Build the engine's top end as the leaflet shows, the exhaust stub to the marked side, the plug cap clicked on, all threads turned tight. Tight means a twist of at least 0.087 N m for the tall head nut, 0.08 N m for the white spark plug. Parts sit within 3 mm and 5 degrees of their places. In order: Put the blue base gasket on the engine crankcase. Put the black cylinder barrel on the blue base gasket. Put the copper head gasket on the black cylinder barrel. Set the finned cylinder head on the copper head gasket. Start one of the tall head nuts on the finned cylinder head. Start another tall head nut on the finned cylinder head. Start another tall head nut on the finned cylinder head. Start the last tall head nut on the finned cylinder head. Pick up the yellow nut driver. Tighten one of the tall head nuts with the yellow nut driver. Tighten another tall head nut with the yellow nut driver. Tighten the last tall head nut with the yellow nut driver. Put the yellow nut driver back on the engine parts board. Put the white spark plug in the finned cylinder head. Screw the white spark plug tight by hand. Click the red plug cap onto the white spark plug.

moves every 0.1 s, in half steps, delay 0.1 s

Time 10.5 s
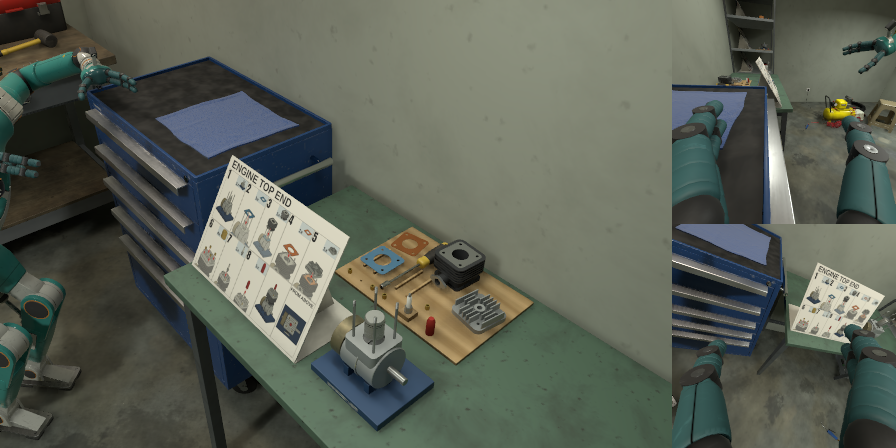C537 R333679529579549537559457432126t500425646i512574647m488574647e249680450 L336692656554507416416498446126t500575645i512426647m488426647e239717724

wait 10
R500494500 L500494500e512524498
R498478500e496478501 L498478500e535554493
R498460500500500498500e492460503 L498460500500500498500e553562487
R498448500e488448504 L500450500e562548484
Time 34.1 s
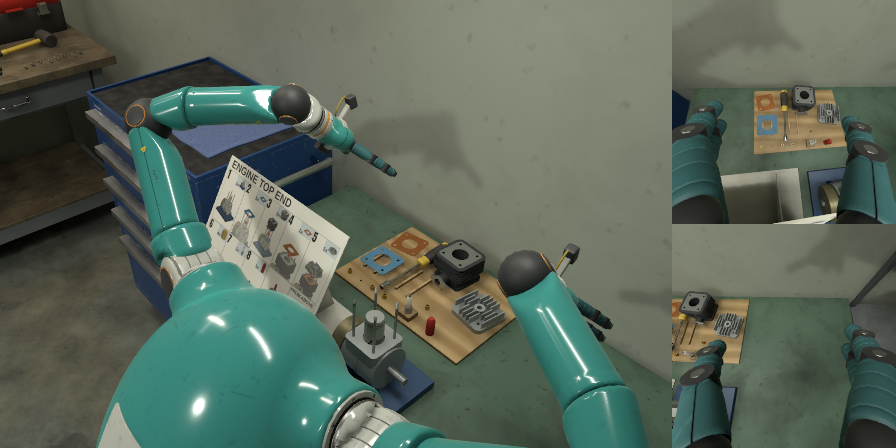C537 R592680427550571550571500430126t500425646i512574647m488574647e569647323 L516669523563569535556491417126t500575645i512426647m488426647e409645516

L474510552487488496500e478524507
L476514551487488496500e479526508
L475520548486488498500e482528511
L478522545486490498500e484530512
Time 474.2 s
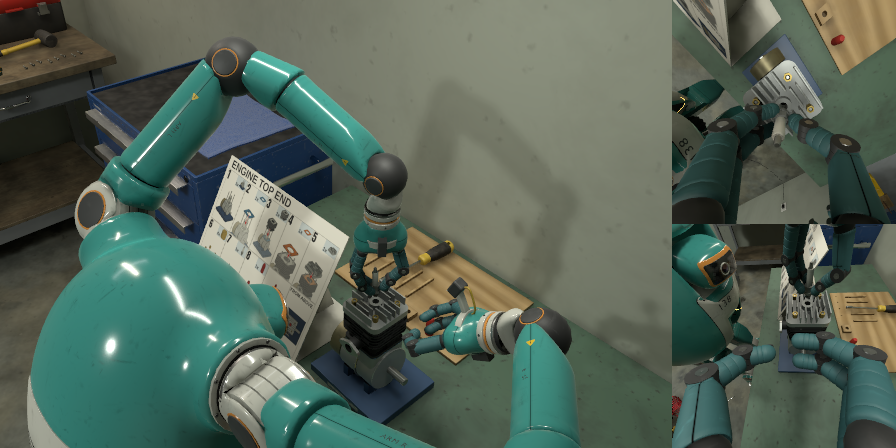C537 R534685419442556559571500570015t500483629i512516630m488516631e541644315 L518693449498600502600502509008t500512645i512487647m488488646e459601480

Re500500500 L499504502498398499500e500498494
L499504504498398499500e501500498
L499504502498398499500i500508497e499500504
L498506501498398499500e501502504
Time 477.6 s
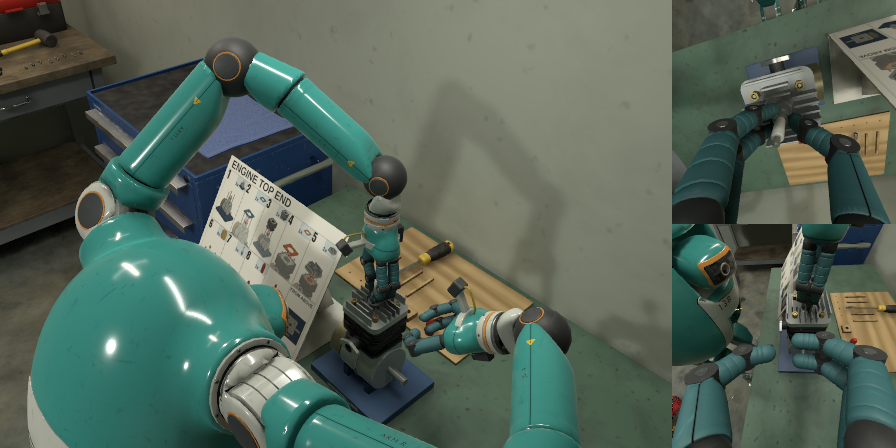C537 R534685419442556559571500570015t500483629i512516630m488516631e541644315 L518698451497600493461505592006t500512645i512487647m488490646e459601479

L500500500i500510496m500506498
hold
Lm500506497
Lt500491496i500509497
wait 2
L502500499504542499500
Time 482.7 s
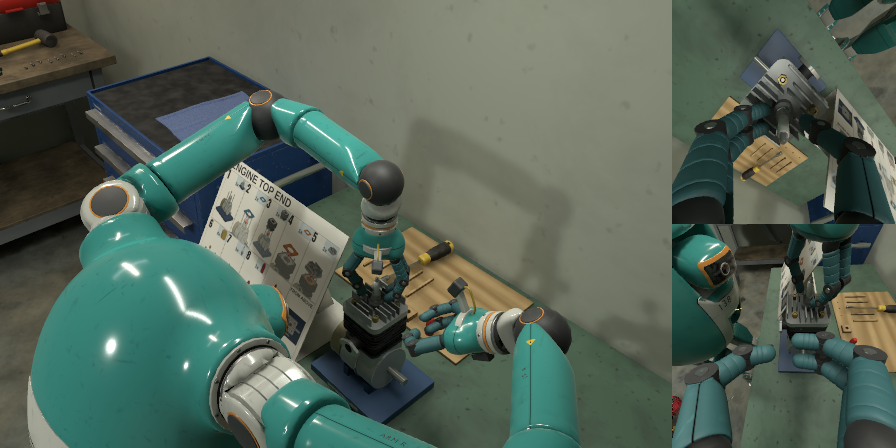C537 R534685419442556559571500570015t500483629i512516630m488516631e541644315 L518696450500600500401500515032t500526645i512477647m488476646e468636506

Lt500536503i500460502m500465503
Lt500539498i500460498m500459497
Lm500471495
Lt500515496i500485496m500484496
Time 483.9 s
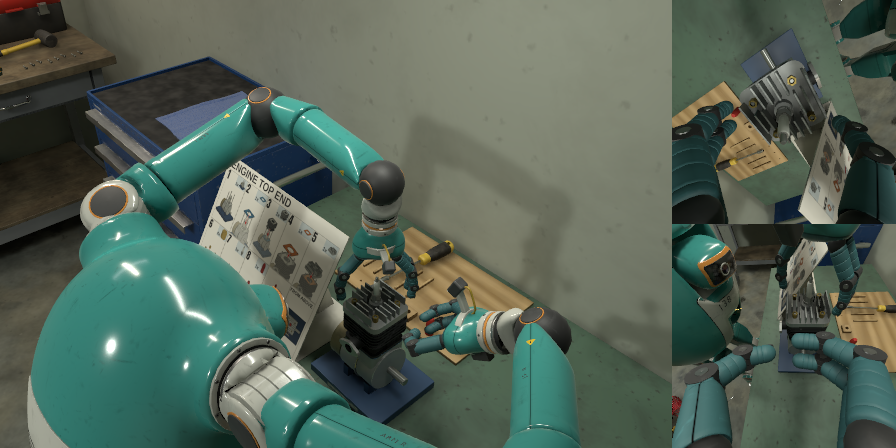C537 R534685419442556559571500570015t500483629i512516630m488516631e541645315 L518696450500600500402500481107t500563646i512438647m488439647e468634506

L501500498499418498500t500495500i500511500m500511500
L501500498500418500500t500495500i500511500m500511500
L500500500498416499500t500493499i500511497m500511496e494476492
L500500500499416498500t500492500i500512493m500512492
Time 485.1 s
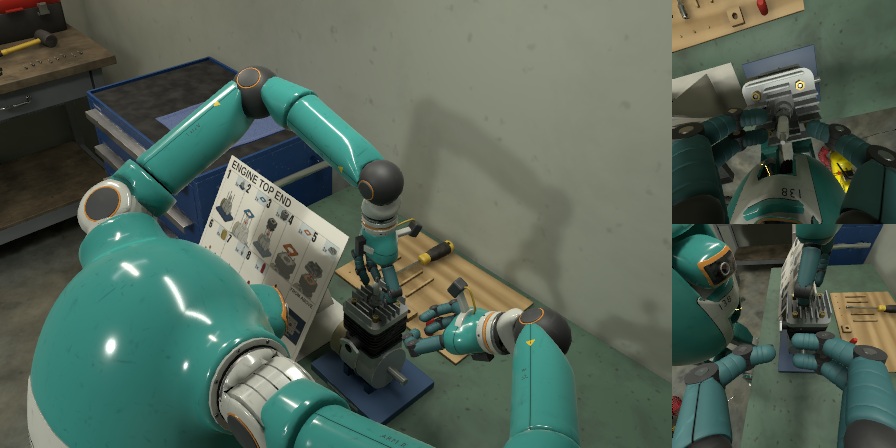C537 R534685419442556559571500570015t500483629i512516630m488516631e541645315 L518696449500600500546500411036t500530630i512477631m488477631e465622501

L502500501501418498500t500495500e493472481
L500500500500418500500t500493500
L500498500498416499500t500496500
L500500500498416499500t500496499i500502499m500502499
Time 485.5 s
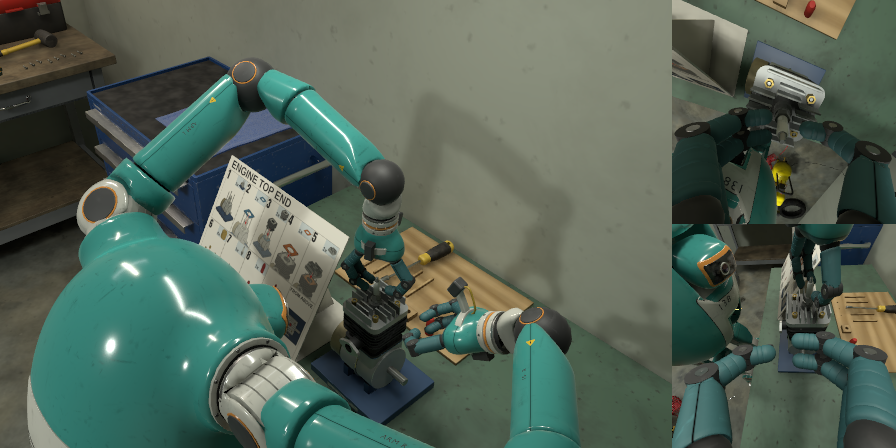C537 R534685419442556559571500570015t500483629i512516630m488516631e541645315 L518696450500600500589500454025t500523629i512481631m488480630e464617497

L500498500501418498500t500501500i500501500m500501500
L500500500501418498500t500498499i500502499m500503499e495472476
L500500500498416499500t500499500i500499500m500499500
L500500500498416499500
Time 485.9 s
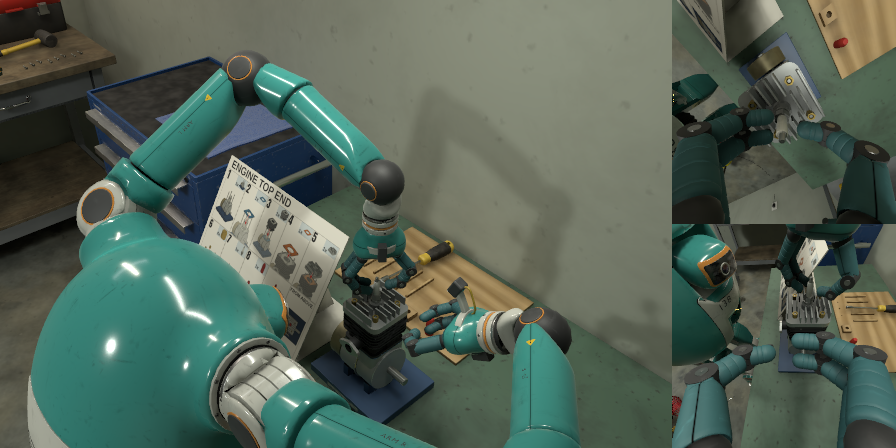C537 R534685419442556559571500570015t500483629i512516630m488516631e541645315 L518697450500600501599500514022t500521629i512482630m488482630e462612493

L499498502499418498500t500499501m500499501
L500498500499418498500e492474471
L500498500498416499500
L500498500498416499500
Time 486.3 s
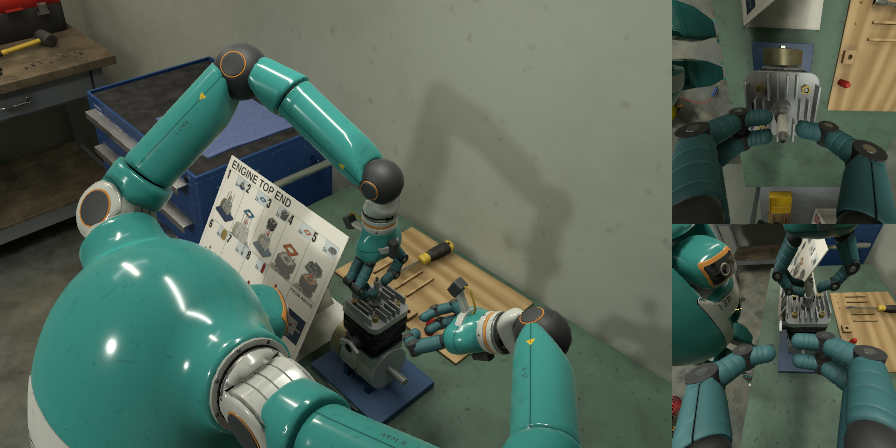C537 R534685419442556559571500570015t500483629i512516630m488516631e541644315 L518696450500600500578500563022t500520629i512481630m488481631e461607488

L500500500498418499500
L500500500498418499500
L498500499500416500500
L499500498500416500500
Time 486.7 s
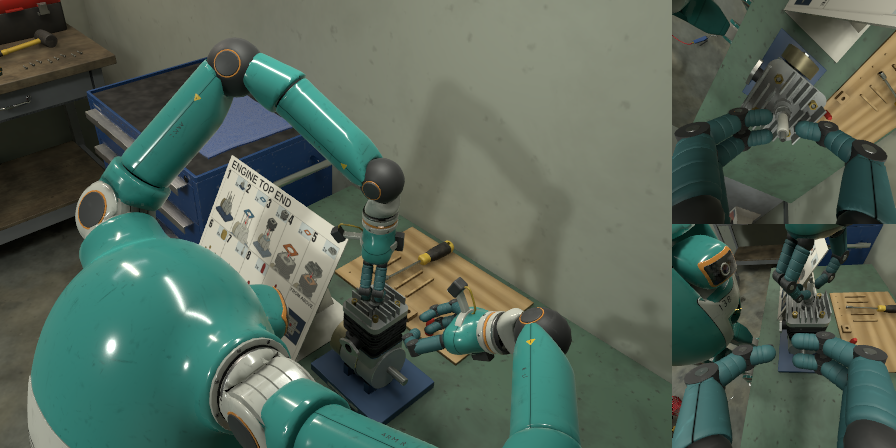C537 R534685419442556559571500570015t500483629i512516630m488516631e541644315 L518696450500600500519500598022t500520630i512481630m488481631e460602482

L500498500498418499500e495486476
L500500500498426499500e496492484
L500500500500454500500
L500500500
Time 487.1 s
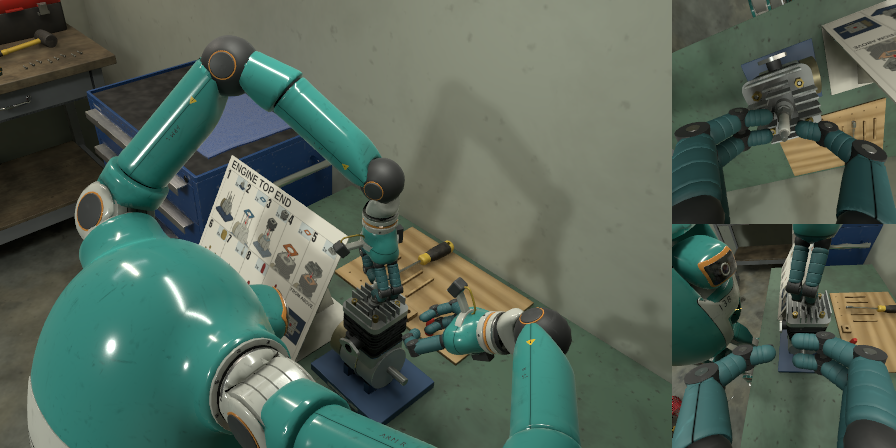C537 R534686419442556559571500570015t500483629i512516630m488516631e541644315 L518697450499600500463500593022t500520630i512481630m488481631e459599476

hold
hold
L500504500
L500506500
L500510500
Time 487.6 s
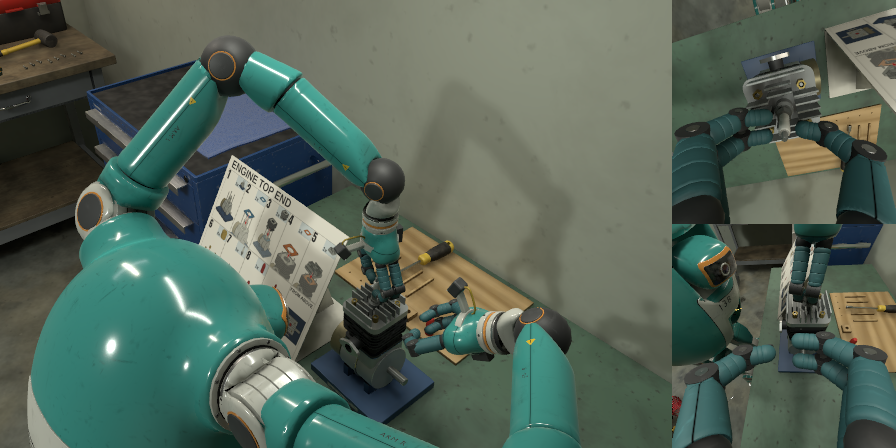C537 R534685419442556559571500570015t500483629i512516630m488516631e541644315 L518697450499600500461500592022t500520630i512481630m488481631e459599476

L500514500
L500518500
L500516500
L500512500
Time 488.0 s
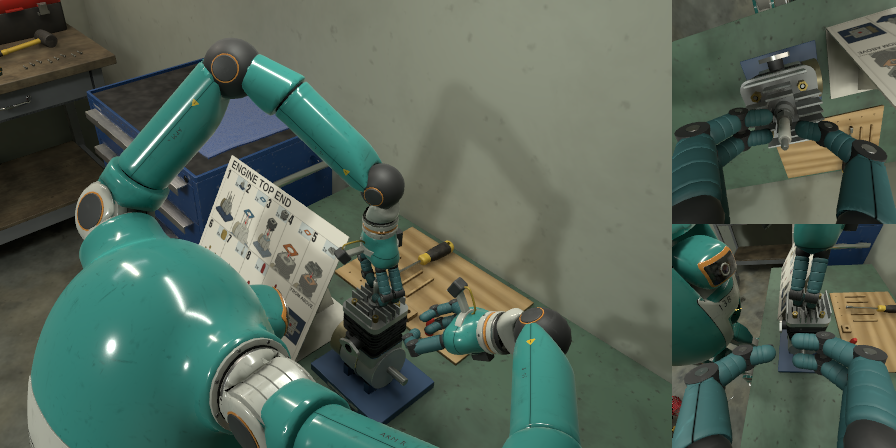C537 R534685419442556559571500570015t500483629i512516630m488516631e541644315 L518699450499600500461500592022t500520630i512481630m488481631e460600476

L500508500
hold
hold
hold
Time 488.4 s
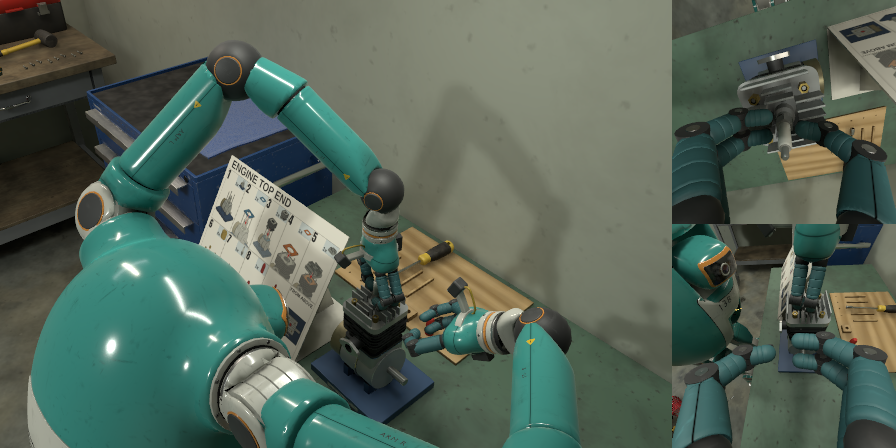C537 R534685419442556559571500570015t500483629i512516630m488516631e541644315 L518701450499600500461499592022t500520630i512481630m488481631e461601475

L500502500
L500504500
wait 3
Lt500495500i500505500m500505500
hold
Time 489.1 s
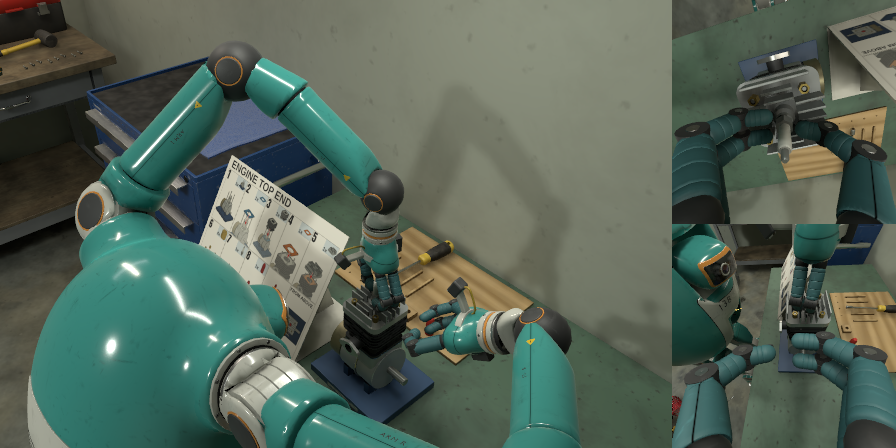C537 R534685419442556559571500570015t500483629i512516630m488516631e541644315 L518702450499600500461500592022t500520630i512481630m488481631e461601475

Lm500505500
Lt500502500i500505500m500505500
Lt500502500m500505500
Li500505501m500505500
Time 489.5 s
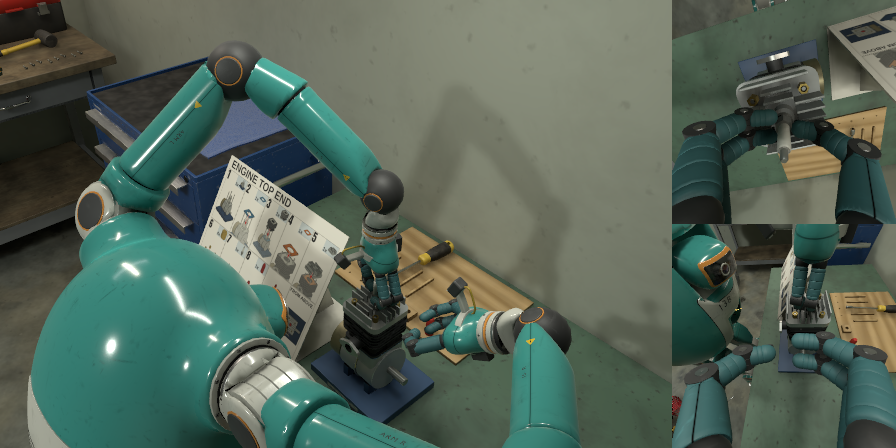C537 R534685419442556559571500570015t500483629i512516630m488516631e541644315 L518702450499600500461500592013t500516630i512486630m488487631e461601475

Li500505500m500505500
Li500505500m500505500
Lt500498499i500501499m500501499
Lt500495498i500502498m500501498
Lt500494497i500503497m500502497
Lt500496498
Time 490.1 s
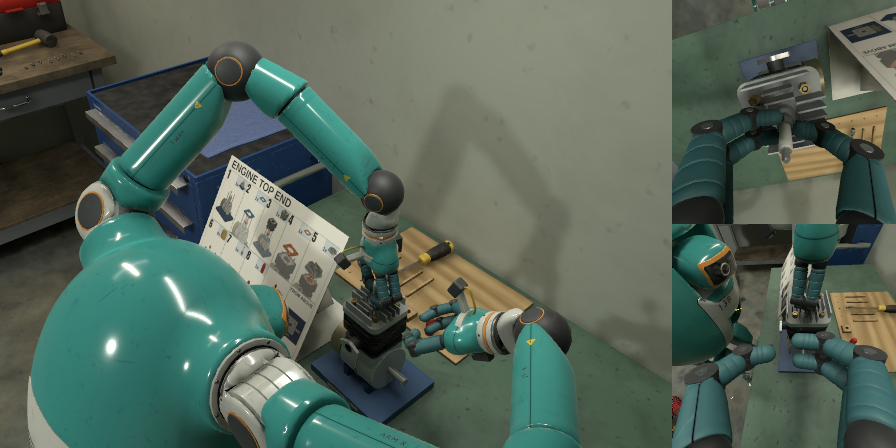C537 R534685419442556559571500570015t500483629i512516630m488516631e541644315 L518702450499600500461499592008t500516629i512490631m488492630e461601475

Lt500496499i500505498m500503499
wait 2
L500500500500546500500t500496498
L499500502502592501500
L501502502502610501500
L501502502502610501500t500495497i500506496m500504498
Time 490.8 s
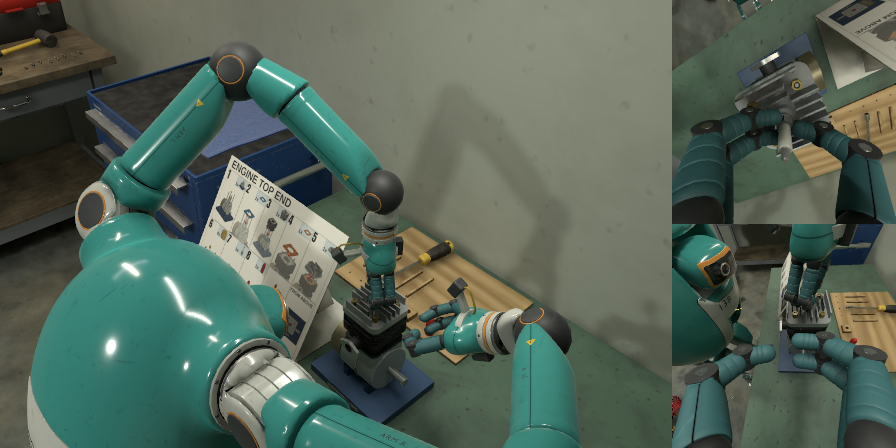C537 R534685419442556559571500570015t500483629i512516630m488516631e541644315 L518702450500600500493500600007t500516630i512490631m488492630e461603480

L501502502502610501500i500507496
L503502503501612502500t500494497
L503502503501612502500i500508496m500505498
L503502503502612501500
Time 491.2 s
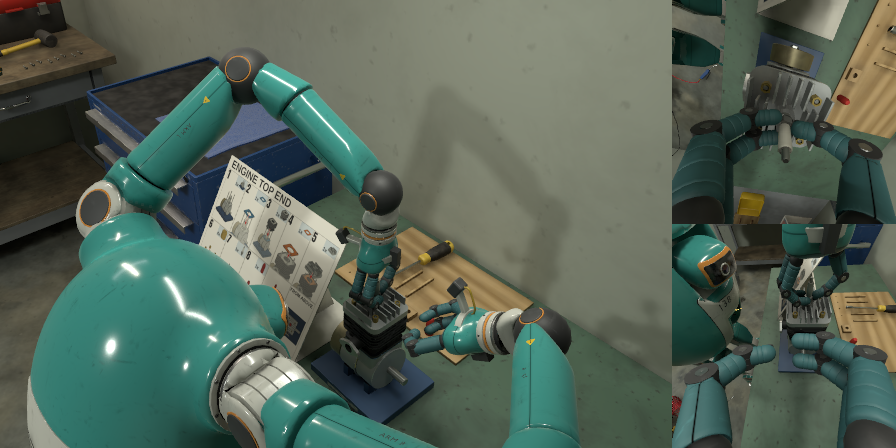C537 R534685419442556559571500570015t500483629i512516630m488516631e541644315 L518702449500600500568500573007t500515629i512490631m488492630e463609489

L503502503502610501500
L503502503502610501500
L503502503502612501500e506528523
L503504503502612501500
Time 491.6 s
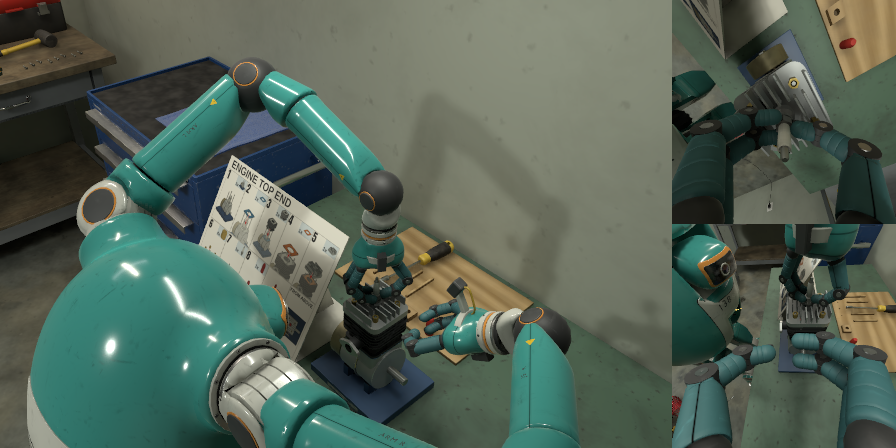C537 R534685419442556559571500570015t500483629i512516630m488516631e541644315 L518701449500600500600500500007t500515629i512490631m488492631e465616496

L503504503502612501500
L504504501501612502500
L504504501501612502500
L504504501499612502500e506526514
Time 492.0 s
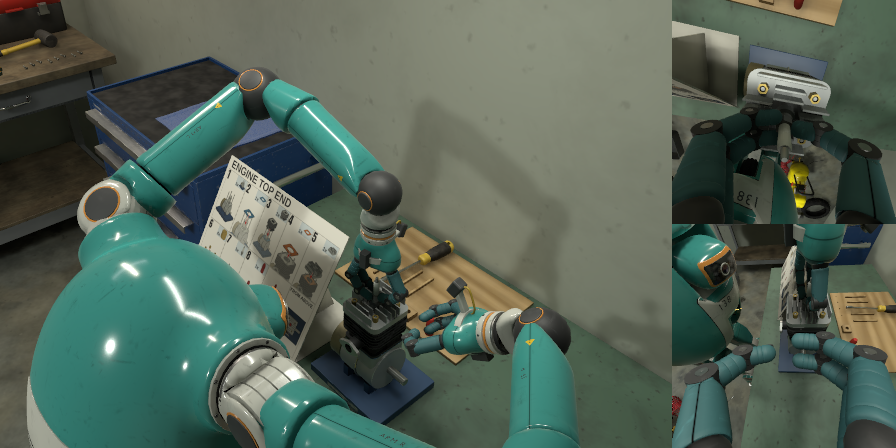C537 R534685419442556559571500570015t500483629i512516630m488516631e541644315 L518701449500600500567500426007t500515629i512490631m488493630e466623500

L504504501500610500500
L502504501500610500500
L502504501501612502500
L502504499501612502500
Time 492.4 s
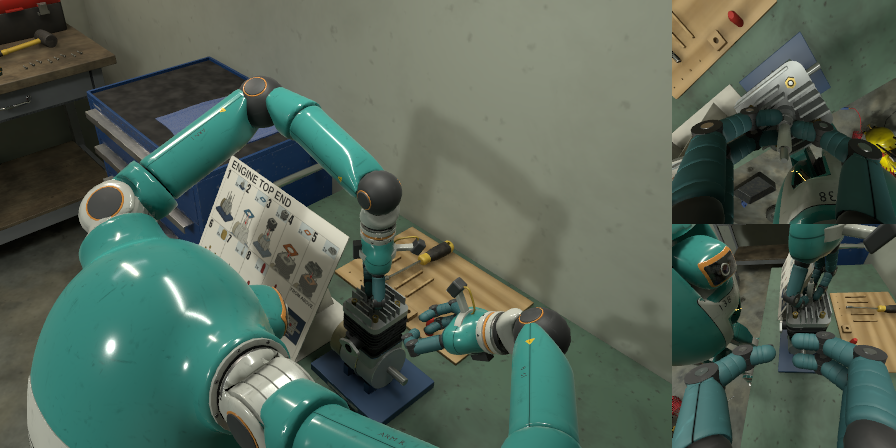C537 R534685419442556559571500570015t500483629i512516630m488516631e541644315 L518701450501600500492500400007t500515629i512490631m488493630e467628504

L501504498501612502500e506524508
L500504500499612502500
L500504500501612502500
L498504499501612502500
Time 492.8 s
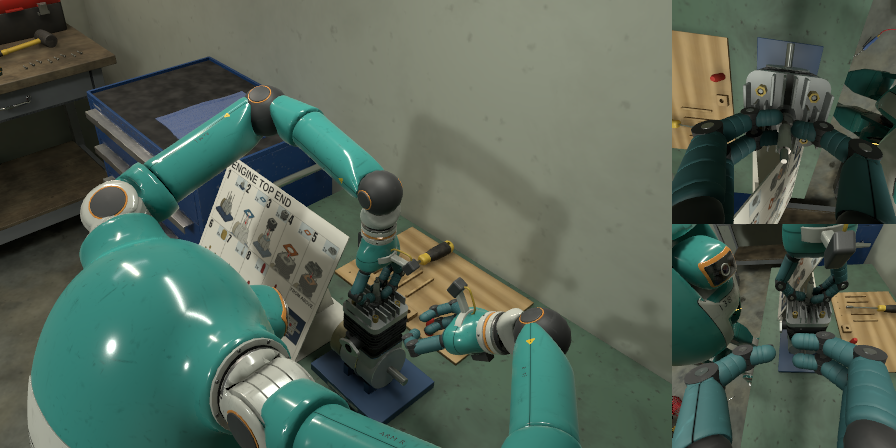C537 R534686419442556559571500570015t500483629i512516630m488516631e540644315 L518701450500600500421500439007t500515629i512491631m488493630e468634506

L498504499501612502500e503518503
L498504501501604504500
L498504501501566502500
L498504501499526502500
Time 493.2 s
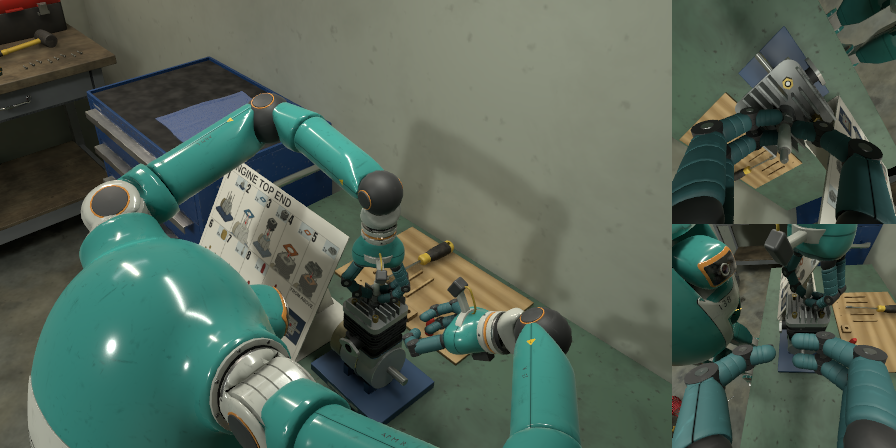C537 R534685419442556559571500570015t500483629i512516630m488516631e541644315 L518701450500600500401500514007t500515629i512490631m488493631e469638507

hold
hold
L498504501501524502500
L498504501501550502500
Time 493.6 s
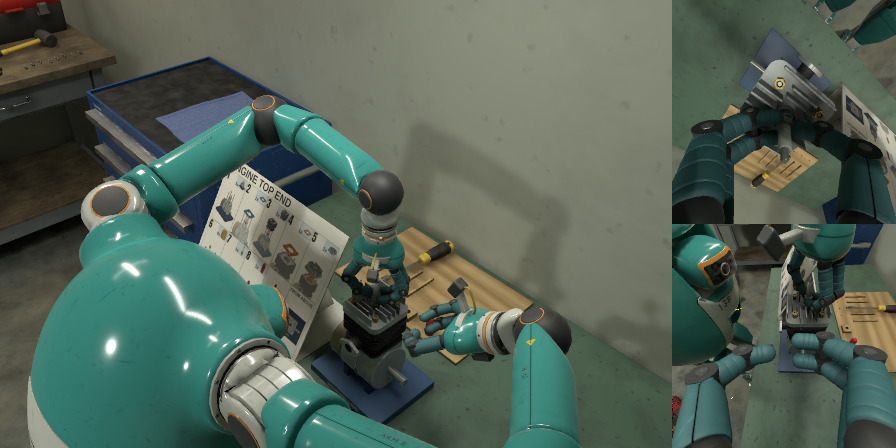C537 R534685419442556559571500570015t500483629i512516630m488516631e541644315 L518701450500600499403500526007t500515629i512490631m488493630e469639507

L497504503501562502500
L497504503501560502500
L497504503502538501500
hold
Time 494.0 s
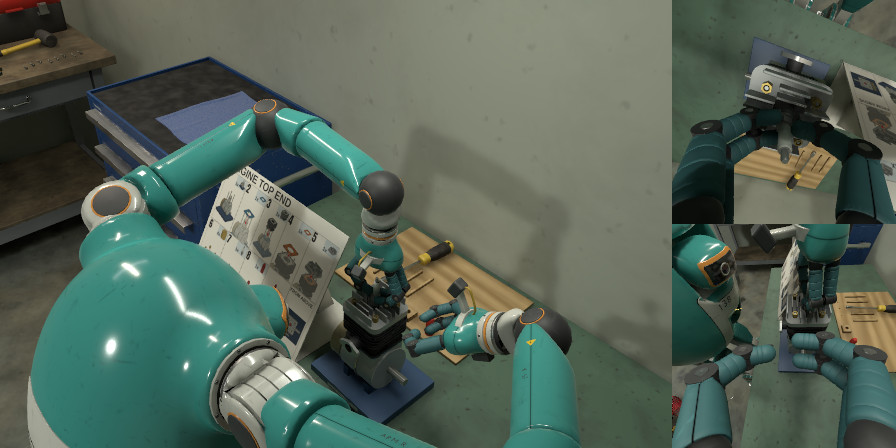C537 R534685419442556559571500570015t500483629i512516630m488516631e541644315 L518701449500600500421500562007t500515629i512490631m488493631e469641507

hold
L499500502500500500500
hold
hold
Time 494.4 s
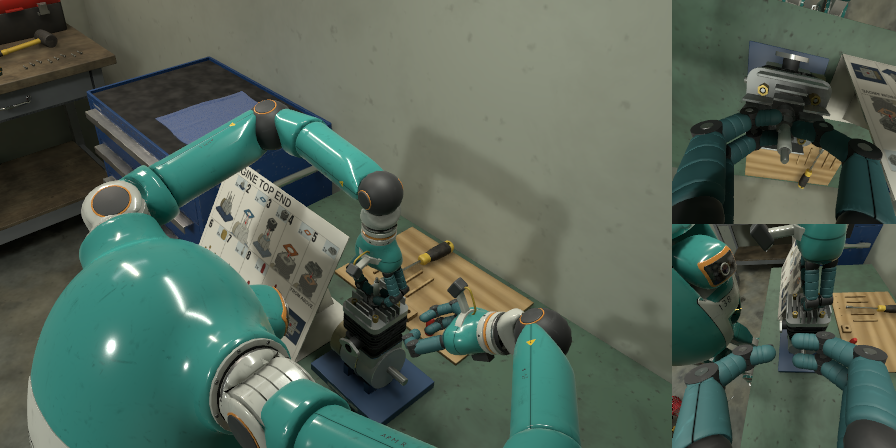C537 R534685419442556559571500570015t500483629i512516630m488516631e541644315 L518701449501600500426501567007t500515629i512490631m488493631e469641507

hold
L500500500500500500500
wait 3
Lm500503498
L499502502499498502500t500497499i500504498m500502499
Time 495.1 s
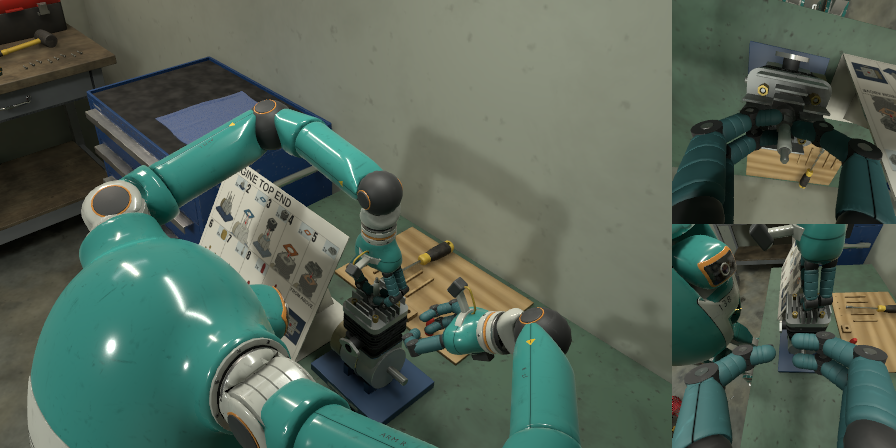C537 R534685419442556559571500570015t500483629i512516630m488516631e541644315 L518701449501600500426501567007t500515629i512490631m488493631e469641507

L497504503501496502500t500501500i500499500m500499500
Lt500502500i500498500m500498500
L499504502499492502500t500503500i500497500m500497500
L499504502500454500500t500504500i500496500m500497500
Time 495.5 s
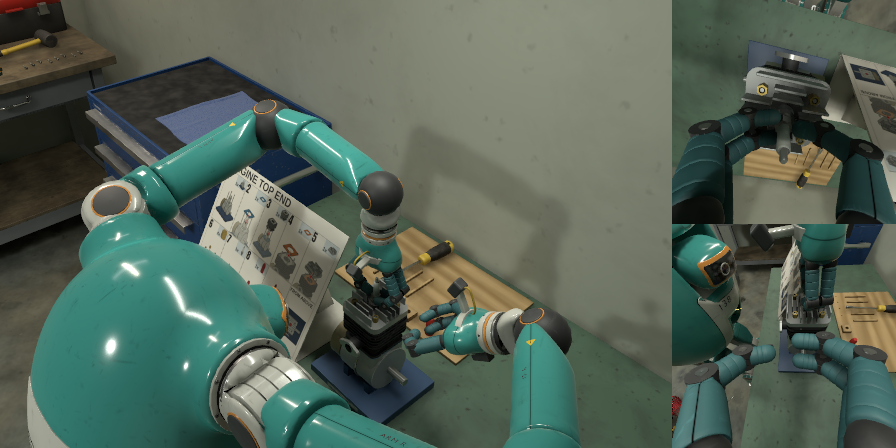C537 R534685419442556559571500570015t500483629i512516630m488516631e541644315 L518701450500600500424500565010t500517630i512488631m488491631e469641507

L498502499500412500500t500506500i500492500m500489500
L500502500499392498500t500502500i500491500m500488500
L502502501499388498500i500492500m500492500e495478496
L501500498499388498500i500498500m500498500
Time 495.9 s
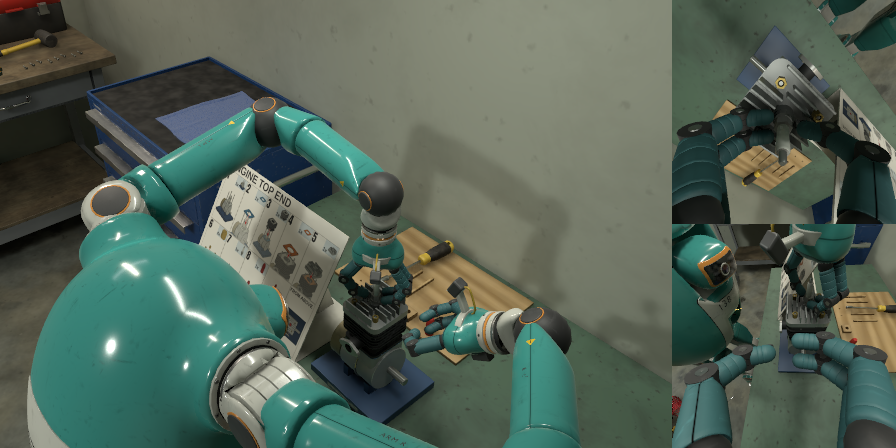C537 R534685419442556559571500570015t500483629i512516630m488516631e541644315 L518702450500600500400500508023t500521629i512481631m488481631e469640507

L501498498499386498500i500501500
L499500498499386498500
L500498500499388498500e496476493
L502498501499388498500
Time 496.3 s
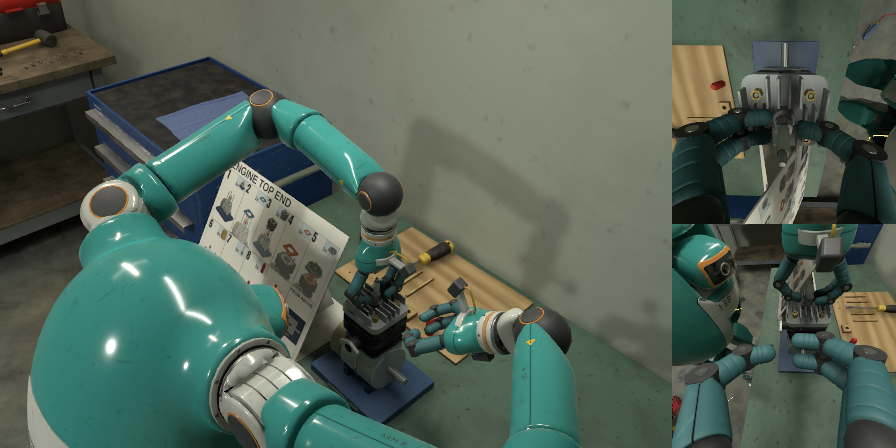C537 R534685419442556559571500570015t500483629i512516630m488516631e541644315 L518702449500600500427500431023t500521630i512480630m488480631e468635506

L502500501499388498500
L500500500498388499500e495474488
Re500500500 L501498498498388499500
L502498499499388498500
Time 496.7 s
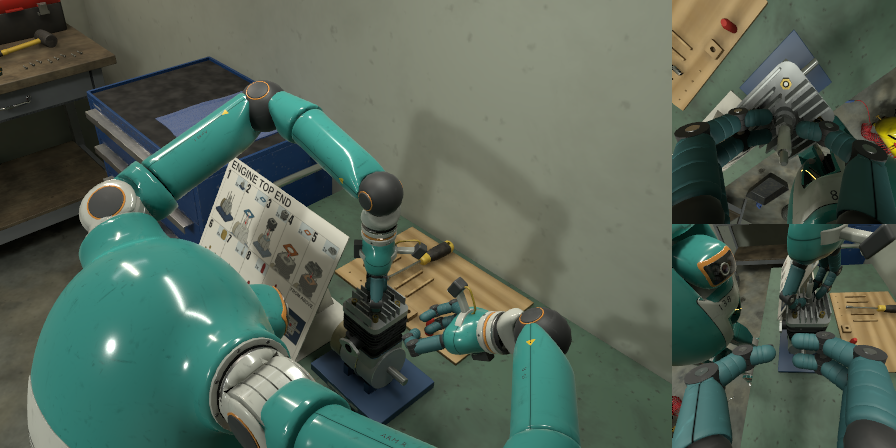C537 R534685419442556559571500570015t500483629i512516630m488516631e541645315 L518702450500600500501500400023t500521630i512481630m488480631e467630504

L500502500499388498500
L500500500499388498500e494470486
L500500500498388499500
L500498500498388499500
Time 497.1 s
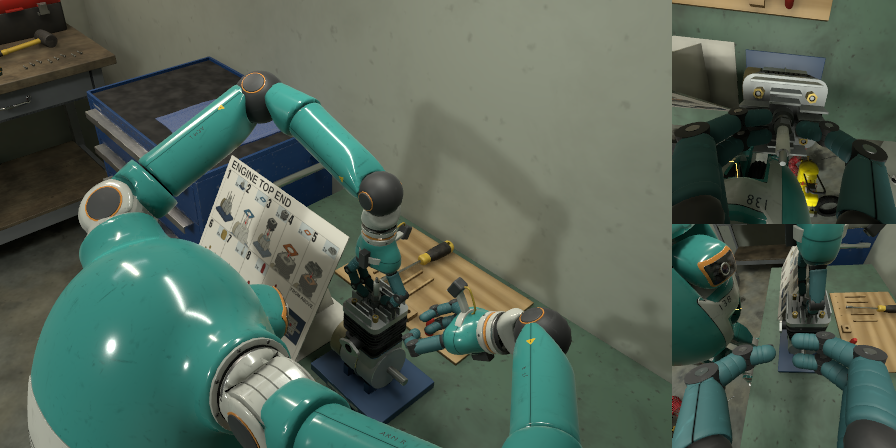C537 R534685419442556559571500570015t500483629i512516630m488516631e541644315 L518702450500600500575500433023t500521630i512481630m488480631e466624501

L502498501499388498500
L502500501499388498500e493466475
L500500500498388499500
L500498500498388499500
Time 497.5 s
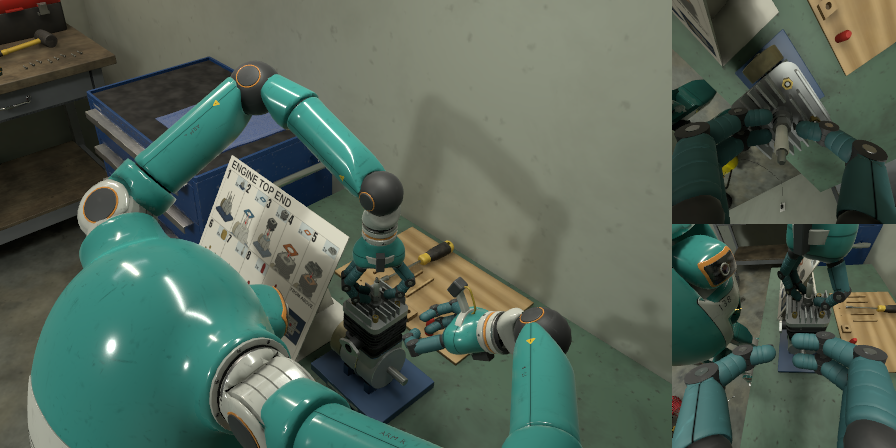C537 R534685419442556559571500570015t500483629i512516630m488516631e541644315 L518702450500600500599500510023t500521630i512481630m488480631e465618497

L499500502498388499500
L499498502499388498500
L498498499498388499500t500496500i500504500m500504500e492466462
L499500498498388499500t500495500i500505500m500505500
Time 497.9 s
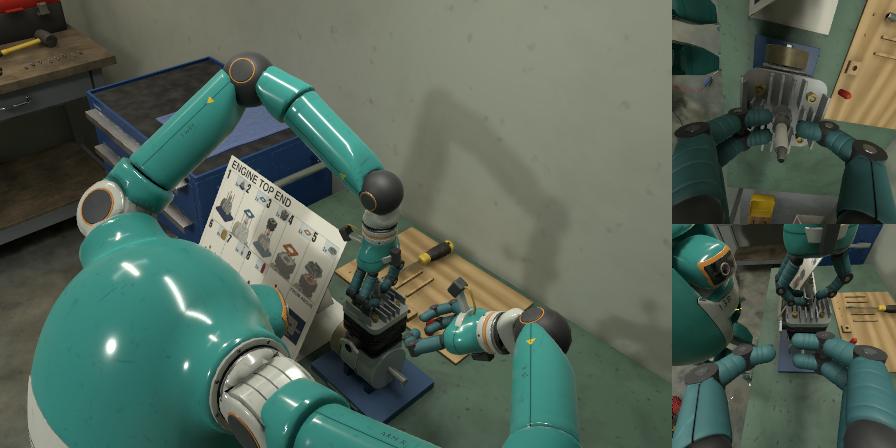C537 R534685419442556559571500570015t500483629i512516630m488516631e541644315 L518702450500600500560500580023t500520630i512481630m488481631e463611491

L500500500498388499500i500505500m500505500
L498500499498388499500t500497500i500505500m500505500
L498498499498396499500t500497500i500505500m500505500
L498498499500434500500t500502500i500505500m500505500
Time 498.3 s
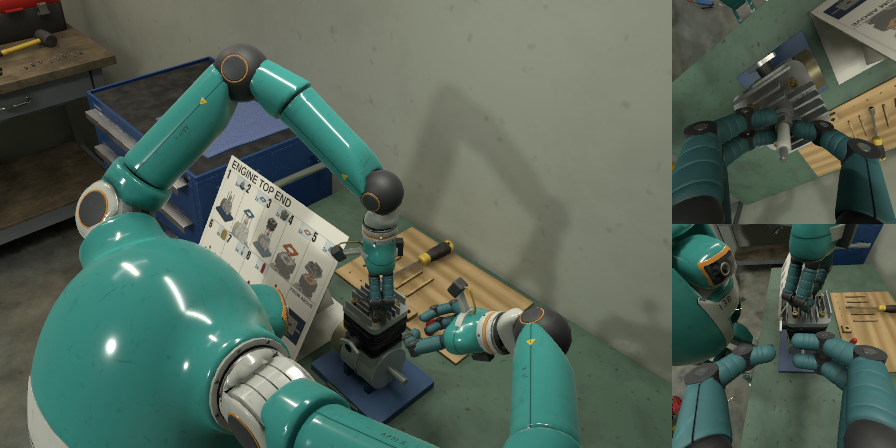C537 R534685419442556559571500570015t500483629i512516630m488516631e541644315 L518702450500600500481500598012t500516630i512487631m488487631e462605483

L501500498500484500500i500499500m500505500
L500500500500544500500i500499499m500505500
L501500502502590501500m500505500
L501502502502608501500t500497499i500502499m500500499
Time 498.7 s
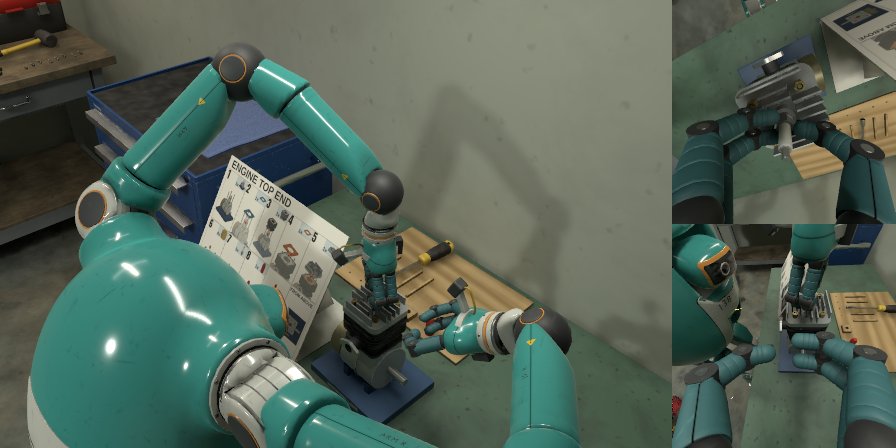C537 R534685419442556559571500570015t500483629i512516630m488516631e541644315 L518702450500600500485500599011t500518630i512487631m488492631e461604481

L499502502502612501500t500494498i500505499m500501498
L499502502502612501500t500493497i500506498m500503498
L499502502501612502500t500494497i500507498m500503498
L499502502501612502500i500507497m500504498
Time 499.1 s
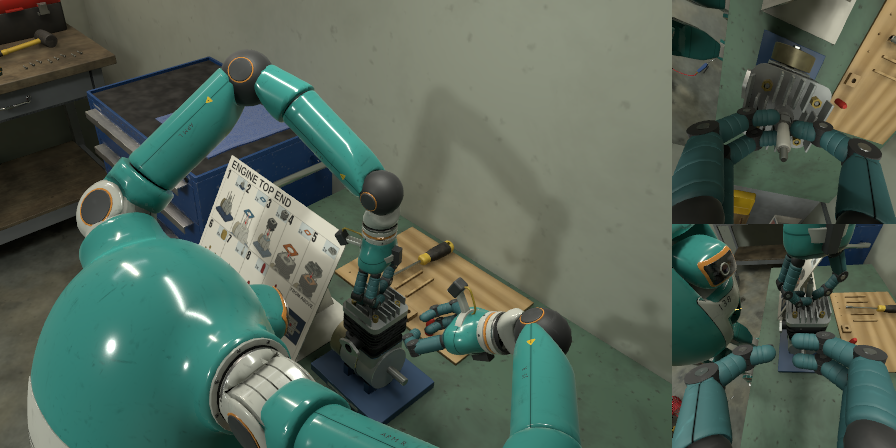C537 R534685419442556559571500570015t500483629i512516630m488516631e541644315 L518702450500600500554500584007t500515629i512488631m488493630e463610490

L499502502502612501500
L501502502502612501500e506526523
L501502502502612501500i500507497
L501502502502612501500
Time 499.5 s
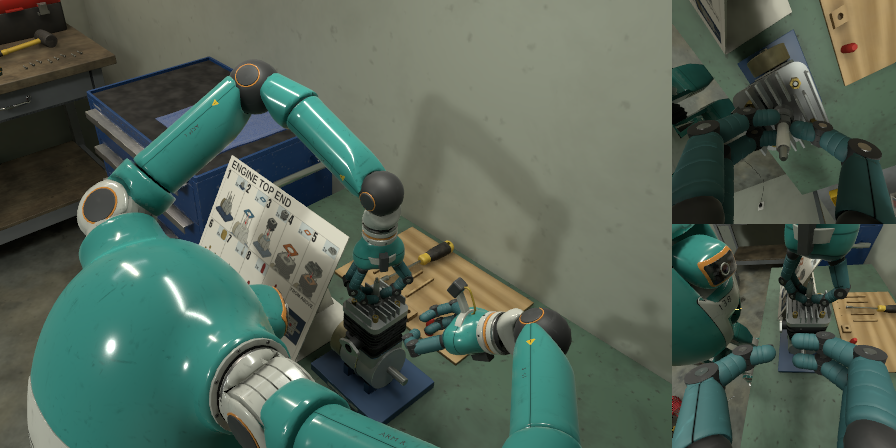C537 R534685419442556559571500570015t500483629i512516630m488516631e541644315 L518702449500600500600500506007t500515629i512488631m488493630e465617496

L501502502502612501500
L501502502502612501500
L503502503501614502500
L503502503499614502500e504526516
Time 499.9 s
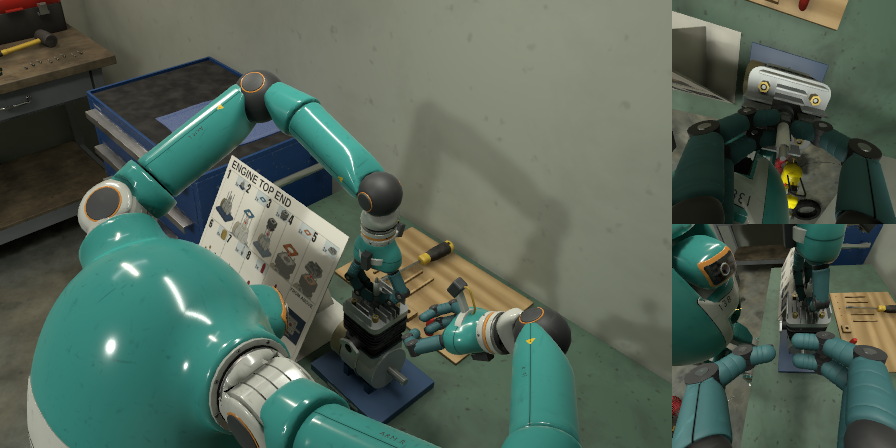C537 R534685419442556559571500570015t500483629i512516630m488516631e541643315 L518701449500600500572500430007t500515629i512488631m488494630e466623501

L503502503499612502500
L503502503500612500500
L503502503502612501500
L504502501501612502500
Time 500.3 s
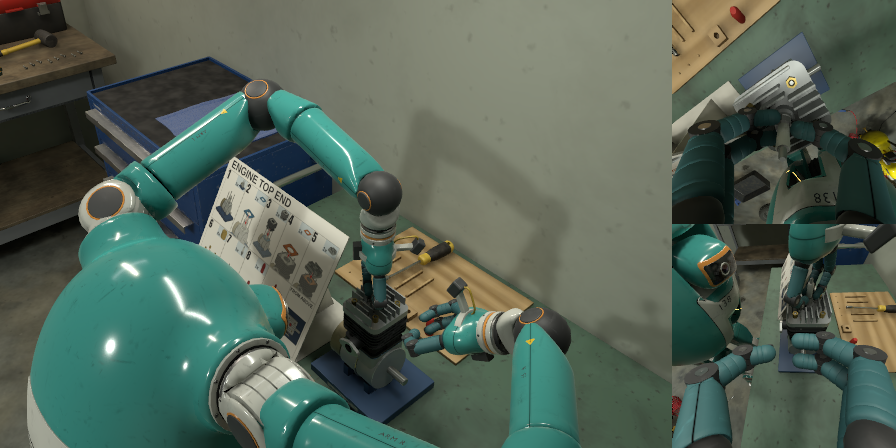C537 R534685419442556559571500570015t500483629i512516630m488516631e541644315 L518701449500600500497500400007t500515629i512489631m488494630e467629504

L502502501501612502500e507522506
Re500502500 L502502501499612502500
L502502501499614502500
L502502501501614502500
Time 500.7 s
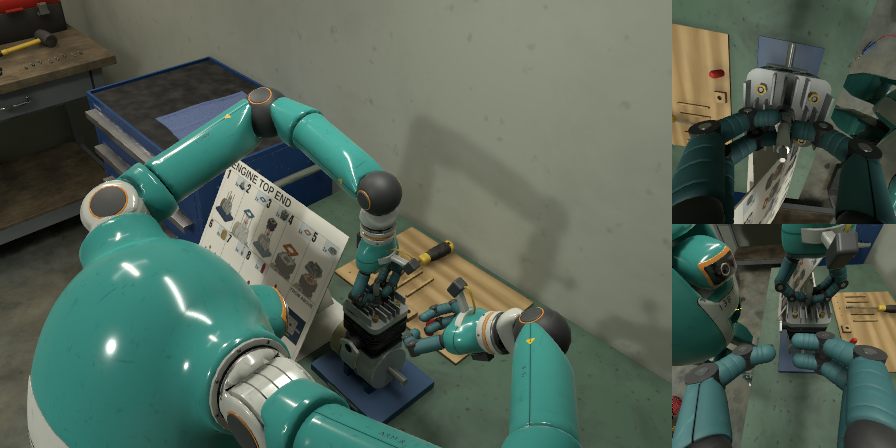C537 R534685419442556559571500570015t500483629i512516630m488516631e541644315 L518701450500600500424500435007t500515629i512489631m488494630e468634506

L500504500501612502500
L500504500501612502500e504518501
Re500500500 L500504500501614502500
L500504500501614502500i500507496m500502499
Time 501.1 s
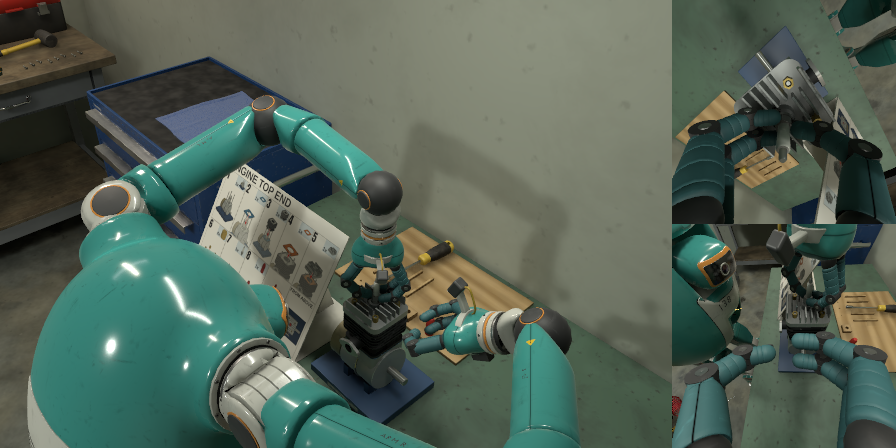C537 R534685419442556559571500570015t500483629i512516630m488516631e541645315 L518701450501600500401501513007t500515629i512489631m488494630e469639507

L499504502501604504500
L498502501501566502500
L498502499502526501500
hold
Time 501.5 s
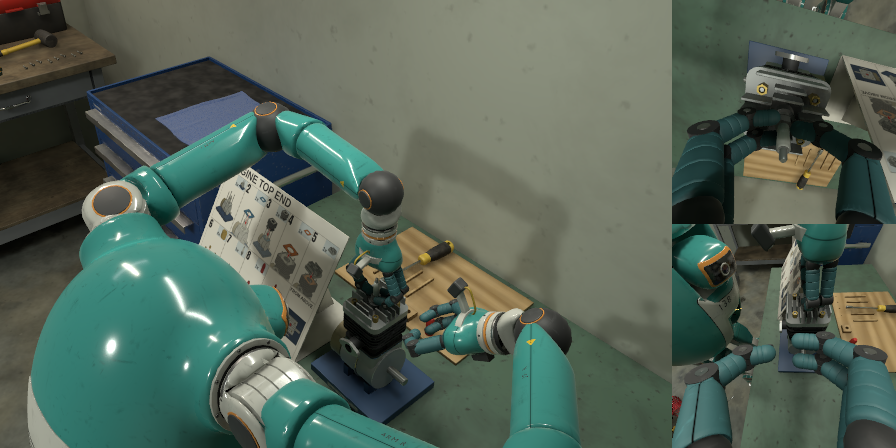C537 R534685419442556559571500570015t500483629i512516630m488516631e541644315 L518701450500600500426501567007t500515629i512488630m488494630e470643508

hold
Lt500496498i500506497m500502499
L498502501499498502500t500499500i500502499m500501500
Lt500501500i500499500m500499500
L498504499500490500500t500502500i500498500m500498500
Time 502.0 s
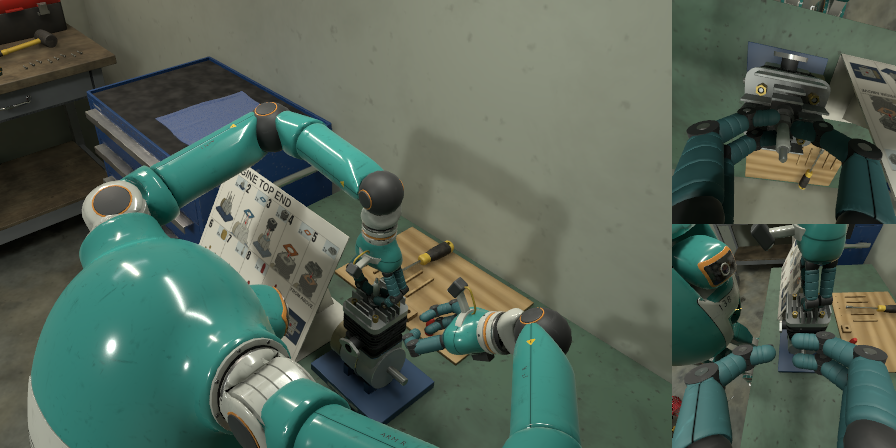C537 R534685419442556559571500570015t500483629i512516630m488516631e541644315 L518701450500600499426500567008t500515629i512488630m488493630e470643508

L498504499501452498500t500504500i500497500m500497500
L498502499501412498500t500505500i500496500m500495500e497480495
L501500498498392499500i500493500m500488500
L501498498499386498500t500501500i500493500m500487500
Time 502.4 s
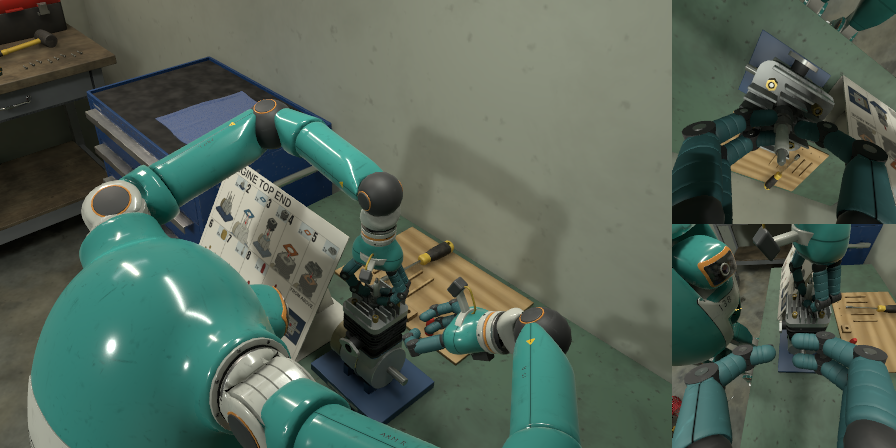C537 R534685419442556559571500570015t500483629i512516630m488516631e541644315 L518702450500600500404500530016t500520629i512485630m488489630e469641507

L500500500499386498500i500497500m500492500
L500500500499388498500m500498501e495476494
L502500499499388498500m500501501
L501498498499388498500i500501500
